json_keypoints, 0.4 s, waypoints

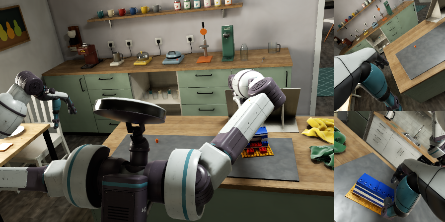R 765 -347 144, -4 -2 -100, -97 -26 4, 31, tips 24 23 135, 24 93 137, 9 55 93. L 360 460 395, 0 0 -100, -100 1 0, 119, tips 21 14 152, 30 -130 154, 6 -130 154. Base. Camera -707 -433 962, 85 31 -42, 28 -95 -13
{"right": {"points": [769.1, -344.8, 264.0, 789.0, -340.6, 143.0, 740.1, -353.7, 145.1], "thumb": [23.9, 22.9, 135.3], "index": [24.1, 93.3, 136.7], "middle": [8.5, 54.6, 92.9]}, "left": {"points": [359.8, 459.8, 515.0, 290.8, 460.1, 394.8, 429.8, 459.1, 395.3], "thumb": [21.4, 13.5, 151.9], "index": [29.9, -129.6, 153.6], "middle": [5.8, -130.1, 154.5]}, "base": [0.0, 0.0, 0.000]}

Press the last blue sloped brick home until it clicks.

{"right": {"points": [782.5, -343.2, 254.6, 803.4, -336.8, 134.7, 762.5, -347.7, 134.5], "thumb": [24.7, 29.3, 134.9], "index": [25.4, 86.8, 135.0], "middle": [8.6, 54.3, 87.3]}, "left": {"points": [360.9, 459.3, 514.7, 291.8, 459.6, 394.5, 430.7, 458.6, 395.0]}, "base": [0.0, 0.2, 0.000]}
